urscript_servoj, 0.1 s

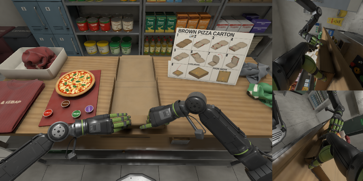R joints 21 36 -32 118 73 -77 -64, 363 -82 39, 26 15 -95, -28 96 8, 73, tips 15 -13 123, 15 107 123, 7 43 75, -10 40 66, -21 39 60. L joints -1 49 -28 122 98 -34 -105, 362 82 58, 61 -48 -63, 28 88 -39, 96, tips 14 19 120, 21 -104 125, 4 -106 125, -12 -107 122, -28 -105 102. Torso joints 431. Base. Head 0 49. Camera 99 0 577, 66 0 -75, 0 -100 0
servoj([0.3595, 0.6246, -0.5663, 2.0656, 1.2710, -1.3393, -1.1151]) # right
rq_move(62) # right
set_thumb([0.015, -0.013, 0.123]) # right
set_index([0.015, 0.107, 0.123]) # right
set_middle([0.007, 0.043, 0.075]) # right
set_ring([-0.010, 0.040, 0.066]) # right
set_little([-0.021, 0.039, 0.060]) # right
servoj([-0.0188, 0.8519, -0.4838, 2.1357, 1.7161, -0.5880, -1.8276]) # left
rq_move(0) # left
set_thumb([0.014, 0.019, 0.120]) # left
set_index([0.021, -0.104, 0.125]) # left
set_middle([0.004, -0.106, 0.125]) # left
set_ring([-0.012, -0.107, 0.122]) # left
set_little([-0.028, -0.105, 0.102]) # left
set_torso([0.431])
set_base([0.000, 0.000, 0.0000])
set_head([-0.0016, 0.8502])

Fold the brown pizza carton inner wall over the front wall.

servoj([0.3621, 0.6166, -0.5715, 2.0657, 1.2663, -1.3354, -1.1059]) # right
rq_move(100) # right
set_thumb([0.014, 0.001, 0.127]) # right
set_index([0.012, 0.105, 0.124]) # right
set_ring([-0.010, 0.040, 0.067]) # right
servoj([-0.0186, 0.8385, -0.4876, 2.1307, 1.7340, -0.5961, -1.8424]) # left
rq_move(7) # left
set_thumb([0.018, 0.005, 0.124]) # left
set_index([0.021, -0.106, 0.124]) # left
set_base([0.000, 0.000, 0.0001])
set_head([0.0008, 0.8484])
